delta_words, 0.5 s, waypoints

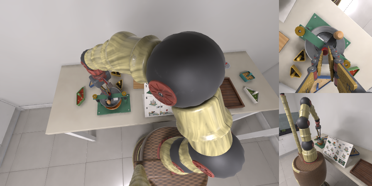R -195 651 349, 0 100 1, -69 0 -72, 14. Camera 873, 0 89 46, 100 0 0

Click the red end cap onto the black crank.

R down 7 close 14
